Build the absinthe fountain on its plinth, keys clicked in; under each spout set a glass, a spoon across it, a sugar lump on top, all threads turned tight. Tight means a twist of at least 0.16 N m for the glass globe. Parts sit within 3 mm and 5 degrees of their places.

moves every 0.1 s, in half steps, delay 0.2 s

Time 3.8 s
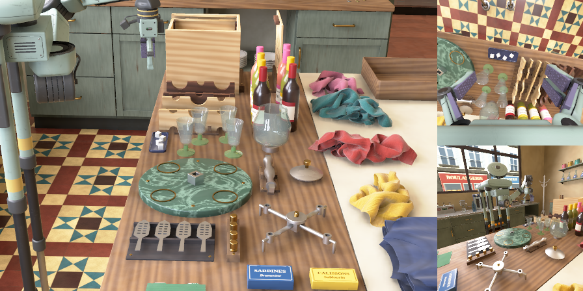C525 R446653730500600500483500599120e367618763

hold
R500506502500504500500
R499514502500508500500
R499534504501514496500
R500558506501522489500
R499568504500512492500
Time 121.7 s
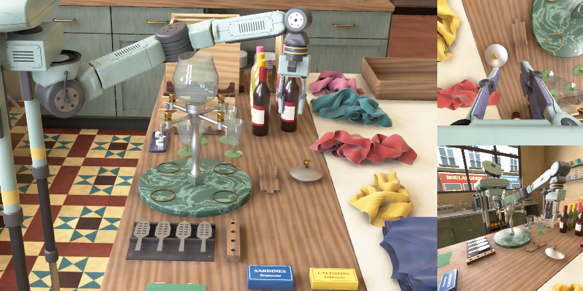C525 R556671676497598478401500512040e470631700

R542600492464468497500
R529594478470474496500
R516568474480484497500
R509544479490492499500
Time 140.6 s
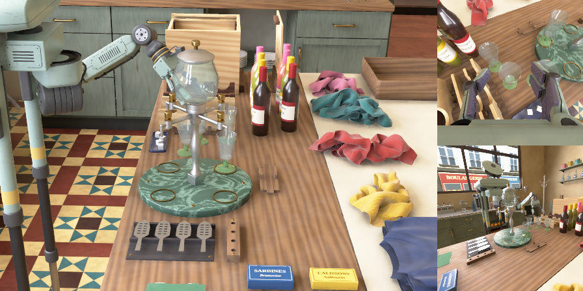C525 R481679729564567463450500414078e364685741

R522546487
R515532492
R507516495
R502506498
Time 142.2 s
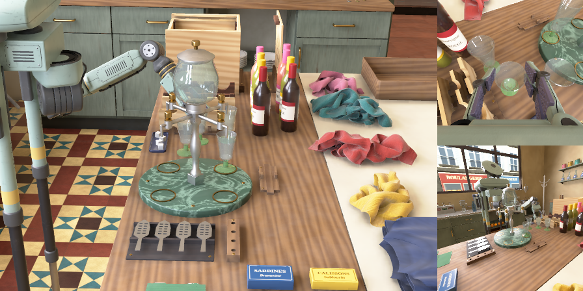C525 R486689726564567462449499414056e367690740

R477424505504508503500
R449422501505512507500
R424434493505516509500
R411460473505520509500
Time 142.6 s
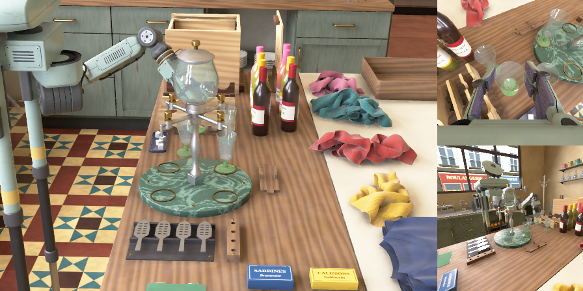C525 R480675726560569460445500417056e367680743

R410480452507522509500
R424500426505524507500e464496487
R443508407501526504500
R465514396500528502500
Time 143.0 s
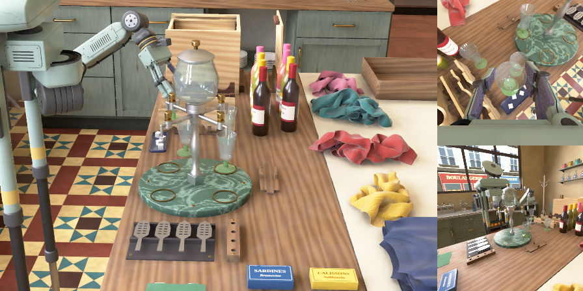C525 R463670717550574455433500426056e358676741

R481514392496530499500
R498516389494532497500
R508516388493534495500
R517520395491534495500
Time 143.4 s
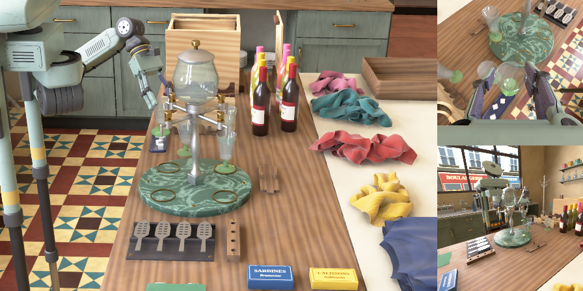C525 R458673694540574445419500441056e361680742

R524524403489536494500
R526526419490536497500
R524528433492532497500
R517524452496522497500
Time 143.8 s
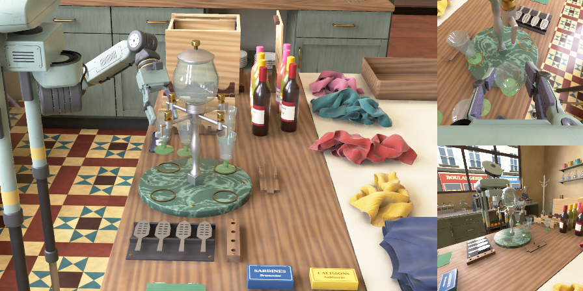C525 R463678674526569432407499464056e377685744

R511518469498514498500e526506500
R504510488
R501504496
hold
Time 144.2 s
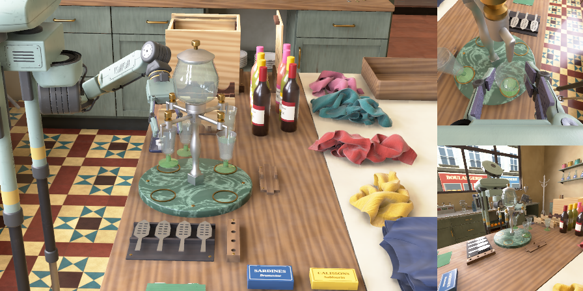C525 R465682667518567428403500475056e384687744

hold
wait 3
R502506502500500502500
R502512502499500504500
R502514500
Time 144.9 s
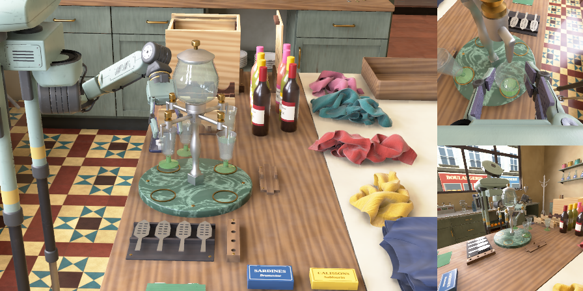C525 R465682667518567428403500475056e384688744

R500514500
hold
hold
hold
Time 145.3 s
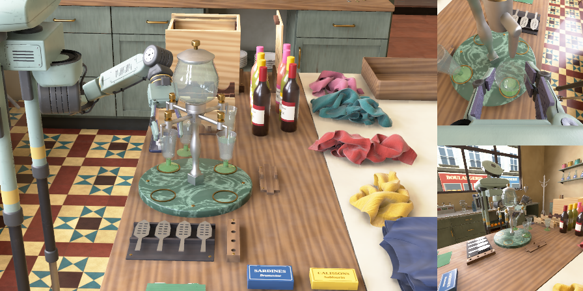C525 R465685667517567428403498475056e383689743

R500502500500500500517
hold
hold
hold
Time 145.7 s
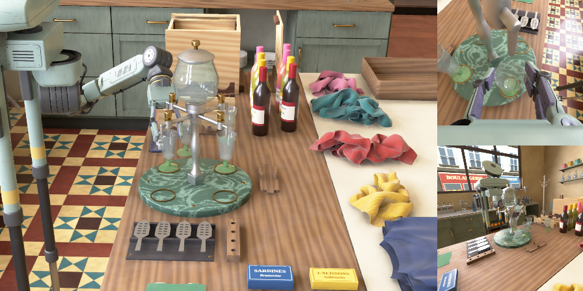C525 R465685667517567428403498475060e383689743

hold
hold
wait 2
R498490512
R496478526
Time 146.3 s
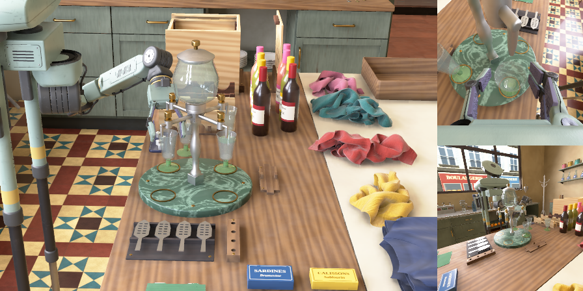C525 R465685667517567428403498475073e383689743

R493460547
R496448568500498500500
R511450589
R528460601500500500504
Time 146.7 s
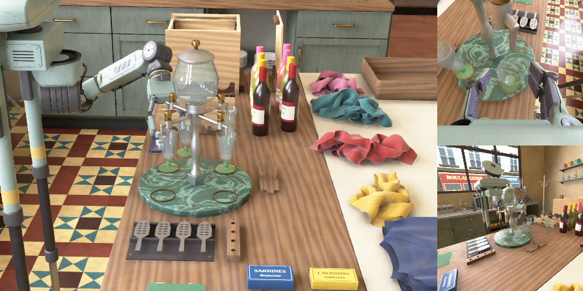C525 R464679674518567428403498475073e381685745

R537472606
R541482605500498498500
R551490607
R560498600502498500500
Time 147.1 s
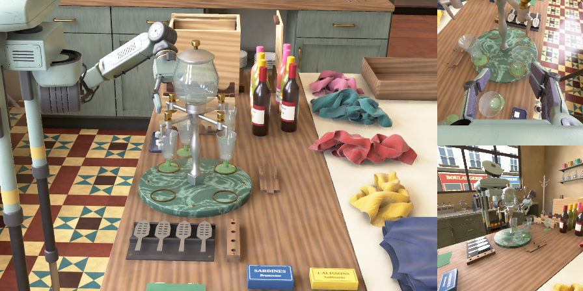C525 R470671696518567428403498474077e384680747

R571506593
R576512588e557464508
R585518583502500498500e559448509
R585520579e566444506
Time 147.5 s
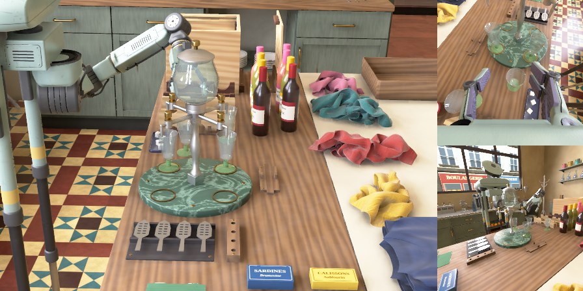C525 R483671716519567428404499474077e395673749

R585524571502500498500e577460497
R578526562e578472491
R560524543502500498500
R541520526
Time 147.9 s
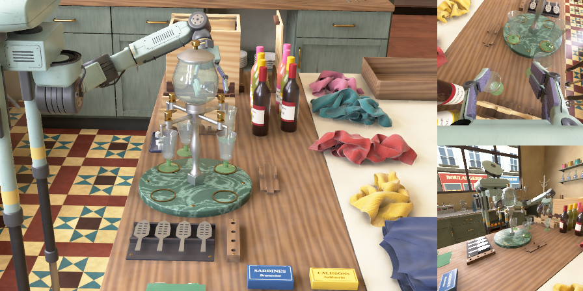C525 R500674732518566427403499475077e410664749

R521512509
hold
hold
hold
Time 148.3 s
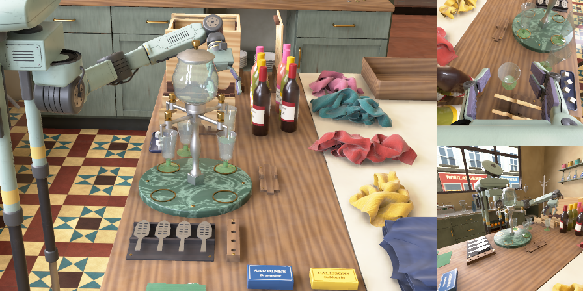C525 R507678737519567428403500475077e416663747

hold
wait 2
R501512494
R504524488
R507542479
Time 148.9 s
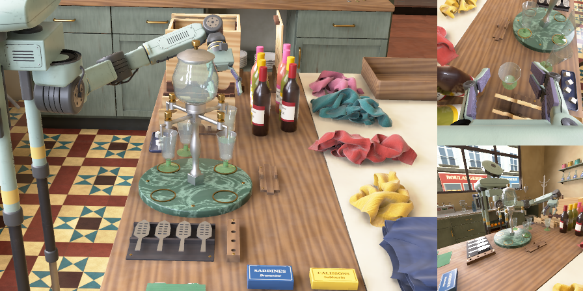C525 R507678737519567428403500475077e415664747

R508550473
R507546477
R504534484
R501516492
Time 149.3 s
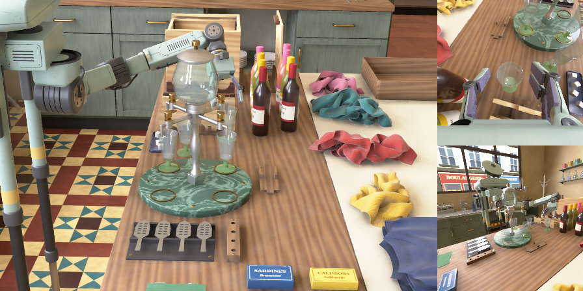C525 R508687732519567428403500475078e414670747

hold
hold
R500500500500500500475
hold
hold
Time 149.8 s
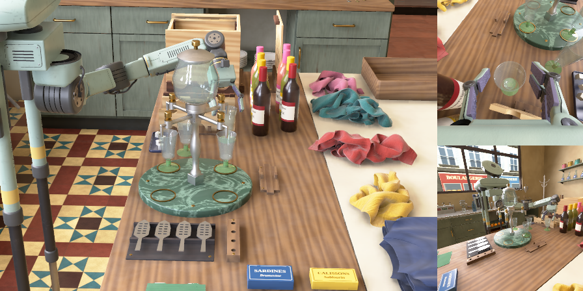C525 R509690731519567428403500475078e414671747

hold
hold
hold
hold
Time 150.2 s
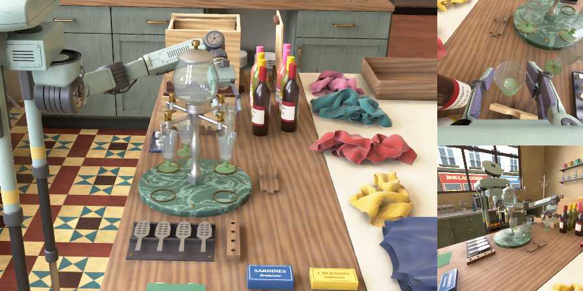C525 R509690731519567428403500475057e414671747

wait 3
R500488500
R494474499
R470458498500498500500
R442448498500496500500
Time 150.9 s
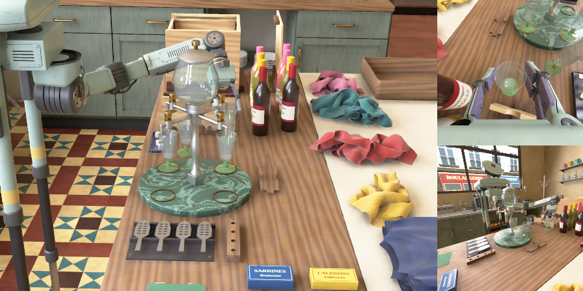C525 R509688731519567428403500475057e414670747

R420442496
R408442495
R406444496e420486508
R403444498e412468507
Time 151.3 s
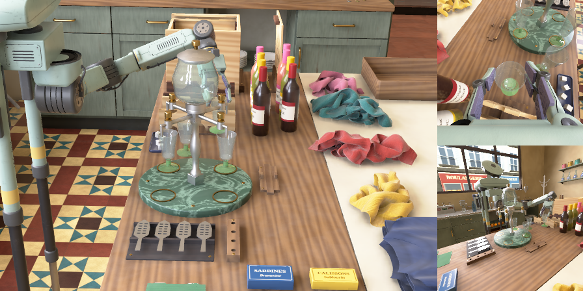C525 R496678730521567429404500472057e400669749

R401444498e411464503
R401446500e411458497
R400446504498502500500e412452493
R400448506e413460487
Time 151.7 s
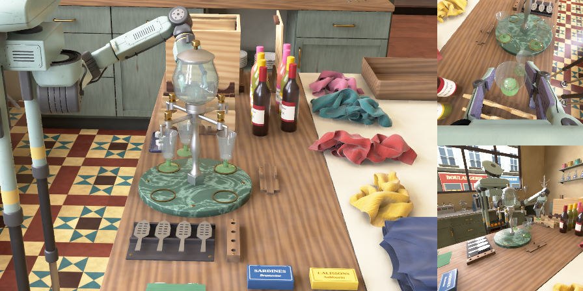C525 R476667729521567429404501472057e382662750

R400454504e412458483
R400454504e414458477
R404458506498502502500e421456472
R416464506500504502500
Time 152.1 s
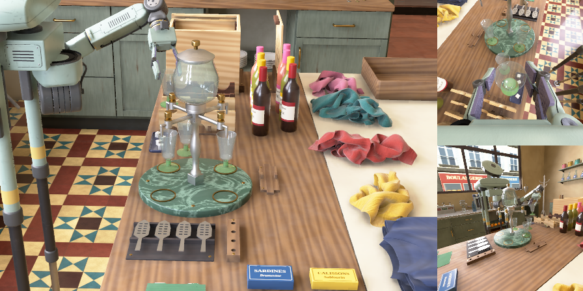C525 R456657730521567429404501473057e363653746

R441472505e469500487
R463480505500504500500e496522499
R481492503
hold
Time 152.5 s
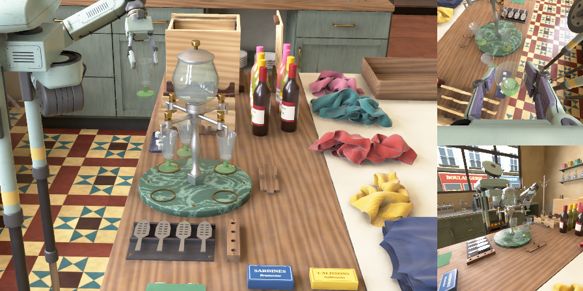C525 R440650731519567429403500474057e355652743

hold
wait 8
B500499500
B500495500
B501491500
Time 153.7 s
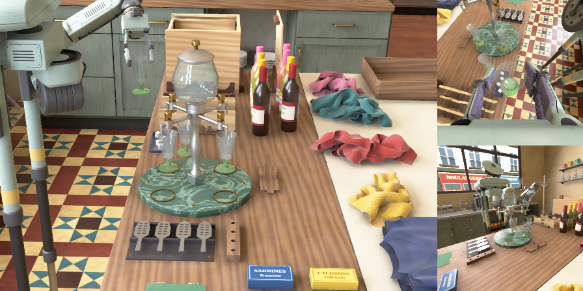C525 R439649731519567428403500475057e356653743

B501487500
B501484500
B501481500
B502479500
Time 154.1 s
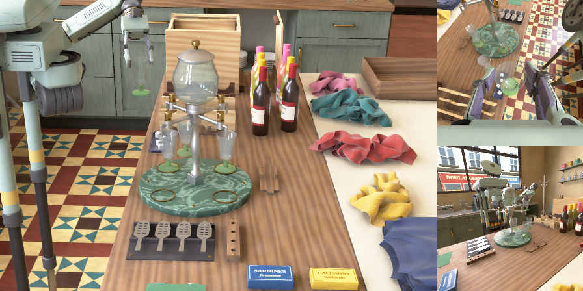C525 R439649727518567428403500475057e356653738

B502475500
B502472500
B502469500
B503467500
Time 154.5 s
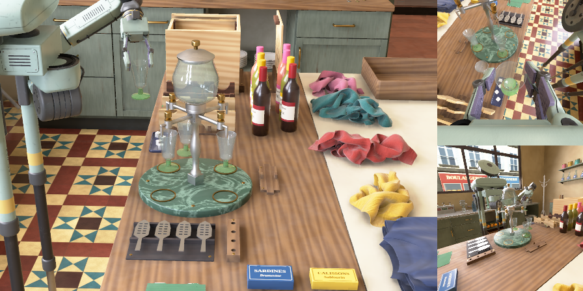C525 R440649718518567428403500475057e357653728

B503464500
B503463500
B503461500
B503459500
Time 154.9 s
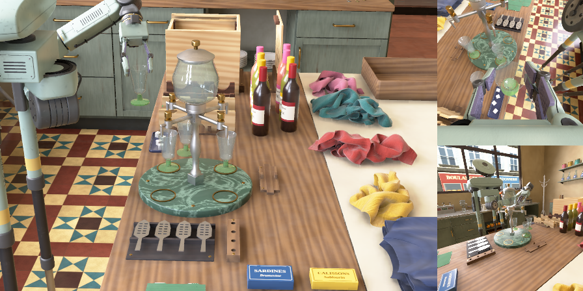C525 R441649703518567428403500475057e358653714

B503457500
B503456500
B503455500
B503454500
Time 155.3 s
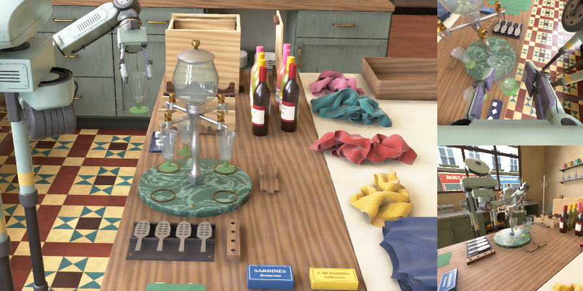C525 R442649686519567428403500475057e359653696

B504454500
B504453500
B503454500
B503453500
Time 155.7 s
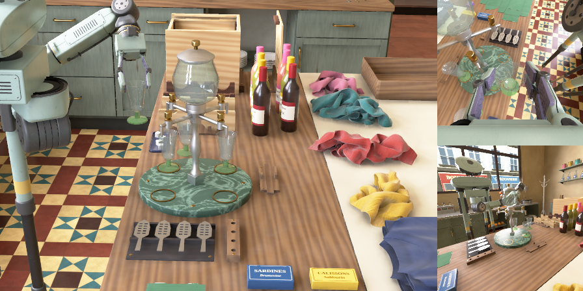C525 R443649667519567428403500475057e360653676

B503453500
B504454500
B504456500
B503457500
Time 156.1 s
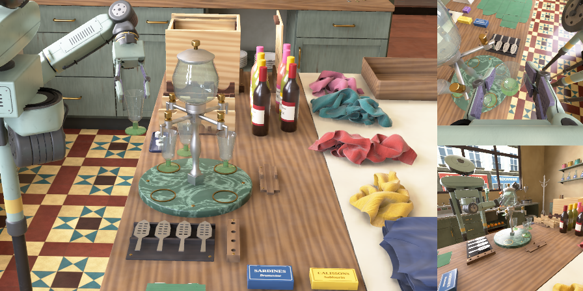C525 R445649647519567428403500475057e362653657

B503458500
B503459500
B503462500
B502464500
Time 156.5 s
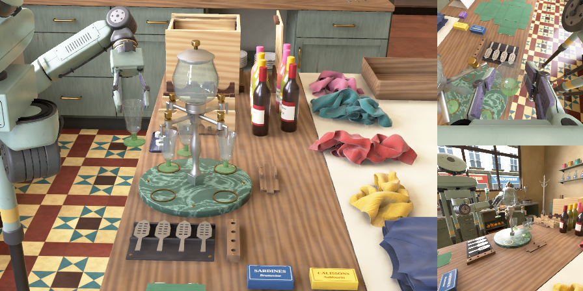C525 R446649629519567428403500475057e363653639

B502466500
B502468500
B503471500
B502475500
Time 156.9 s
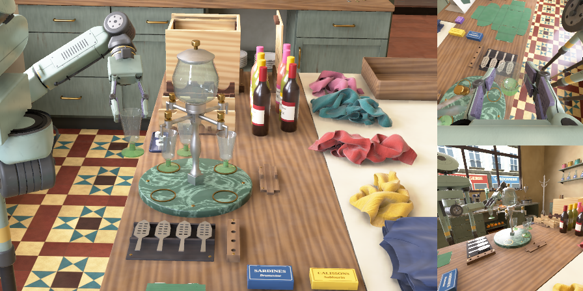C525 R447649614519567428403500475057e364653624

B502477500
B501480500
B501483500
B501487500
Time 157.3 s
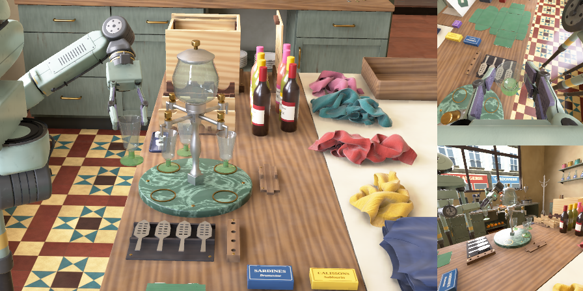C525 R448649603519567428403500475057e365653614

B501490500
B501493500
hold
hold
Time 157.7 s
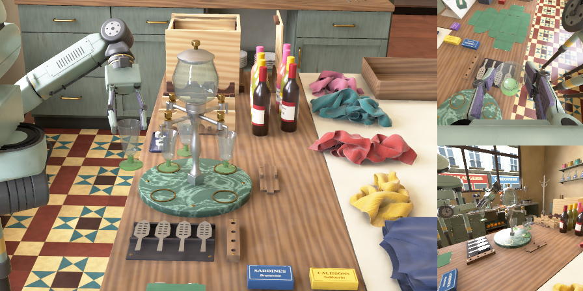C525 R448649598519567428403500475057e365653610

hold
E505500
E524500
E555500
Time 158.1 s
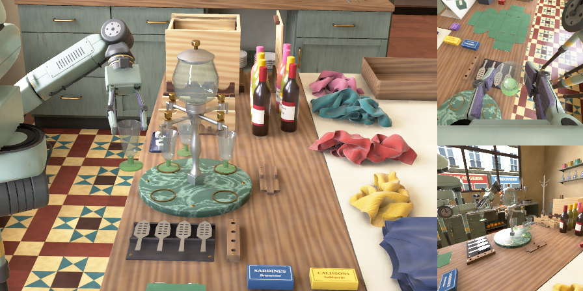C525 R448649598519567428403500475057e365653610

E588500
E612500
E619500
E605500
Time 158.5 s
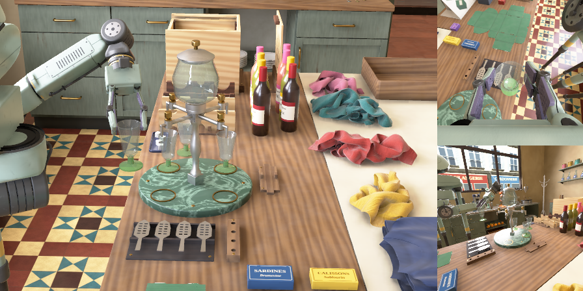C525 R448649598519567428403500475057e365653610

E574500
hold
hold
hold
